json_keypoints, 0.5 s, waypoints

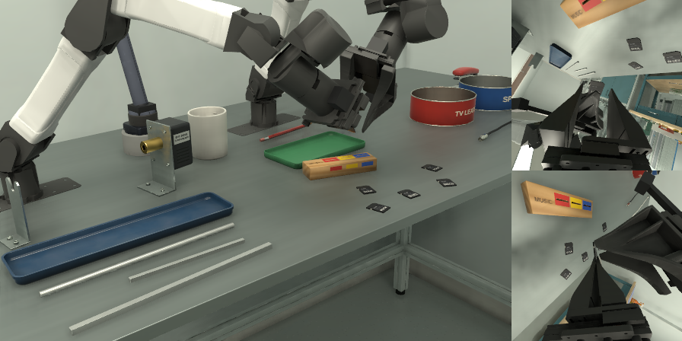R 467 114 971, 21 76 -62, 1 63 77, 1. L 460 141 969, 8 -77 -63, 92 30 -25, 45. Camera 1061 -620 1256, -70 62 -36, 67 74 -4
{"right": {"points": [441.7, 23.7, 1045.3, 466.6, 107.8, 962.7, 466.9, 121.1, 979.0]}, "left": {"points": [449.8, 233.6, 1044.9, 489.5, 150.7, 961.2, 429.7, 131.1, 977.5]}}

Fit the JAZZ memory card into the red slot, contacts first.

{"right": {"points": [427.8, 40.3, 1042.8, 454.5, 120.4, 956.9, 451.0, 134.1, 971.0]}, "left": {"points": [428.9, 278.7, 1064.5, 463.1, 228.2, 956.2, 416.3, 189.3, 979.0]}}
